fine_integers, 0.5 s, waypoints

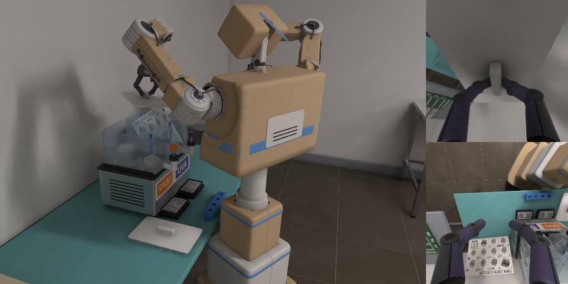R 349 -331 474, 8 4 -100, -43 90 0, 42, tips 0 -29 146, 0 29 147. L 519 160 505, 40 -4 -92, 25 97 7, 11, tips 0 13 145, 0 -15 146. Base. Camera -782 887 868, 70 -61 -37, -64 -76 3
34919,-33090,47407,-6660,29801,297,4205,0,-2921,14574,0,2944,14679,51920,16026,50521,3653,27085,257,1092,0,1296,14492,0,-1457,14593,0,0,0

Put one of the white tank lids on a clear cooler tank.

34929,-33156,47380,-6663,29804,296,4145,0,-2907,14532,0,2936,14685,55956,12803,42464,-3328,27085,637,0,0,-1564,12815,0,2743,11803,2,-3,0
